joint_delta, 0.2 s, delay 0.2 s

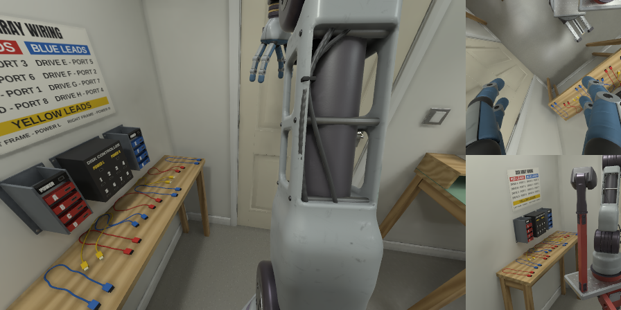R joints 44 17 61 0 102 -132, 654 -360 1358, 0 0 -100, 3 100 0, 126, tips 18 -71 147, 18 71 147, -18 71 147, -18 -71 147. Torso joints 419. Base. Camera 276 132 1414, 65 -56 -51, -65 -76 0

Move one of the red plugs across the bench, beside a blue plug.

R431447674497390733471t500514500i500483500m500483500r500517500 B500500500
